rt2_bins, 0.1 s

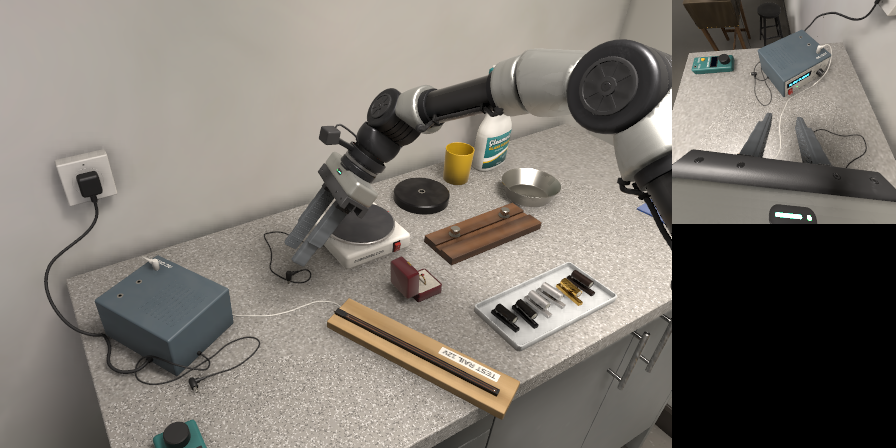R 649 187 130, 8 63 -77, 97 -22 -9, 44. Camera -14 499 713, 70 -41 -59, -50 -87 1

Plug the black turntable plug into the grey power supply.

0 139 122 118 131 125 137 167
